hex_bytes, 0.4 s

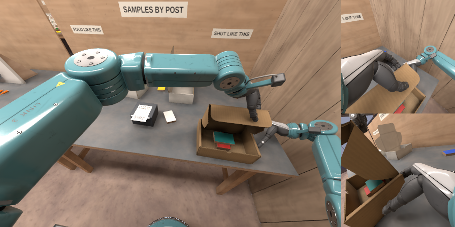R 362 439 302, -81 53 -25, -29 -1 96, 96, tips 15 -12 123, 21 104 125, 4 106 125. L 291 272 279, 48 81 -32, -53 -2 -85, 50, tips 16 -15 124, 21 -79 125, 4 -80 125. Base. Head 8 45. Camera 1272, 0 71 71, 100 0 0

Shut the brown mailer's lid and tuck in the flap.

8008008008008008000008008008008008008008008008007869539939E172D9687AB7FE7FB807800800800800800800800800800800800
